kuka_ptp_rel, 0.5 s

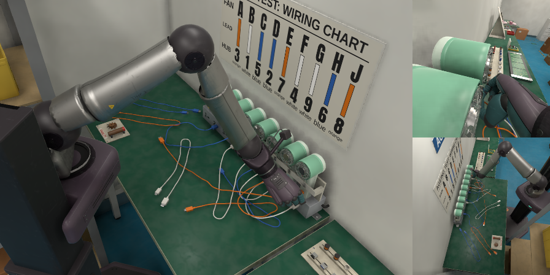R joints 65 63 3 90 70 -32 6, 269 -580 72, 34 -37 -86, -74 -67 0, 0, tips 18 39 107, 19 50 108, 7 45 63, -10 42 56, -22 42 51. Torso joints 780. Base. Camera -459 -472 901, 73 17 -66, 24 -97 1

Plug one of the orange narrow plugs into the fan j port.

PTP_REL {A1 -0.02, A2 -0.02, A3 0.00, A4 0.12, A5 -0.13, A6 -0.04, A7 0.18}
GRIP(14.8)
SET_thumb({thumb_x -2.5, thumb_y -28.8, thumb_z 9.9})
SET_index({index_x -5.6, index_y 30.0, index_z 10.9})
SET_middle({middle_x -0.4, middle_y -1.3, middle_z 9.5})
SET_ring({ring_x 0.3, ring_y -1.0, ring_z 7.2})
SET_little({little_x 0.5, little_y -1.6, little_z 8.4})
SET_base({forward 0.3, left -0.3, turn_left 0.04})
